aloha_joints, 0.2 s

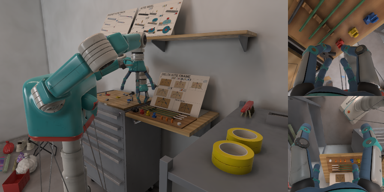R joints 116 55 -77 99 123 -98 -19, 394 -141 270, 0 0 -100, 0 100 0, 126, tips 0 -73 123, 72 0 123, 0 72 123, -72 0 123. L joints 102 69 -93 113 -73 78 20, 421 248 95, 0 0 -100, 76 -65 -1, 34, tips 0 24 123, 24 0 123, 0 -24 123, -24 0 123. Torso joints 480. Base. Camera 407 -978 431, 2 97 -24, 100 -2 0
[1.774, 1.203, -1.626, 1.967, -1.281, 1.354, 0.353, 0.27, 0.000, 0.024, 0.123, 0.024, 0.000, 0.123, 0.000, -0.024, 0.123, -0.024, 0.000, 0.123, 2.032, 0.963, -1.344, 1.722, 2.139, -1.706, -0.337, 1.00, 0.000, -0.073, 0.123, 0.072, 0.000, 0.123, 0.000, 0.072, 0.123, -0.072, 0.000, 0.123, 0.480, 0.000, 0.000, 0.000]

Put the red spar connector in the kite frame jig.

[1.748, 1.175, -1.632, 1.982, -1.313, 1.325, 0.365, 0.27, 0.000, 0.024, 0.123, 0.024, 0.000, 0.123, 0.000, -0.024, 0.123, -0.024, 0.000, 0.123, 2.032, 0.964, -1.344, 1.723, 2.139, -1.706, -0.337, 1.00, 0.000, -0.073, 0.123, 0.072, 0.000, 0.123, 0.000, 0.072, 0.123, -0.072, 0.000, 0.123, 0.480, 0.000, 0.000, 0.000]
